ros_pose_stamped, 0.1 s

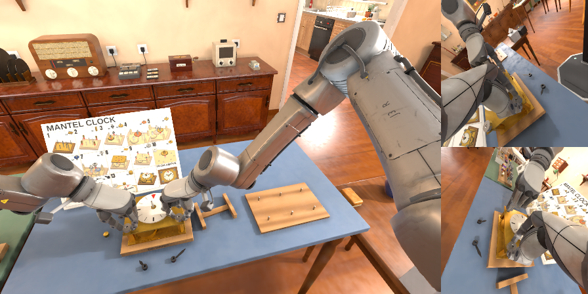R 532 -14 99, 1 3 -100, 46 89 3, 8, tips 16 33 134, 17 67 135, 7 47 70, -11 45 62. L 538 129 98, 0 -3 -100, 19 98 -3, 8, tips 16 -32 134, 17 -66 135, 7 -48 69, -11 -45 61. Base. Camera 138 -25 639, 76 -23 -61, -28 -96 0
right_pose: {position: {x: 0.5320, y: -0.0140, z: 0.0986}, orientation: {x: 0.235, y: 0.972, z: 0.015, w: 0.000}}
right_gripper: {position: 0.0079}
right_thumb: {thumb_x: 0.0157, thumb_y: 0.0332, thumb_z: 0.1338}
right_index: {index_x: 0.0172, index_y: 0.0674, index_z: 0.1346}
right_middle: {middle_x: 0.0070, middle_y: 0.0471, middle_z: 0.0699}
right_ring: {ring_x: -0.0108, ring_y: 0.0447, ring_z: 0.0616}
left_pose: {position: {x: 0.5381, y: 0.1286, z: 0.0985}, orientation: {x: 0.095, y: 0.995, z: -0.015, w: 0.004}}
left_gripper: {position: 0.0084}
left_thumb: {thumb_x: 0.0155, thumb_y: -0.0321, thumb_z: 0.1341}
left_index: {index_x: 0.0172, index_y: -0.0658, index_z: 0.1353}
left_middle: {middle_x: 0.0071, middle_y: -0.0477, middle_z: 0.0688}
left_ring: {ring_x: -0.0107, ring_y: -0.0451, ring_z: 0.0611}
base: {forward: 0.0000, left: 0.0000, turn_left: 0.000}

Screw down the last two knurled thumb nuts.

right_pose: {position: {x: 0.5322, y: -0.0145, z: 0.0985}, orientation: {x: 0.486, y: 0.874, z: 0.014, w: 0.008}}
right_gripper: {position: 0.0000}
right_thumb: {thumb_x: 0.0168, thumb_y: 0.0485, thumb_z: 0.1293}
right_index: {index_x: 0.0191, index_y: 0.0534, index_z: 0.1299}
right_middle: {middle_x: 0.0070, middle_y: 0.0481, middle_z: 0.0678}
right_ring: {ring_x: -0.0108, ring_y: 0.0455, ring_z: 0.0604}
left_pose: {position: {x: 0.5388, y: 0.1291, z: 0.0985}, orientation: {x: 0.358, y: 0.934, z: -0.015, w: -0.005}}
left_gripper: {position: 0.0000}
left_thumb: {thumb_x: 0.0174, thumb_y: -0.0492, thumb_z: 0.1292}
left_index: {index_x: 0.0193, index_y: -0.0520, index_z: 0.1302}
left_middle: {middle_x: 0.0071, middle_y: -0.0484, middle_z: 0.0678}
left_ring: {ring_x: -0.0107, ring_y: -0.0468, ring_z: 0.0603}
base: {forward: 0.0001, left: 0.0001, turn_left: 0.000}
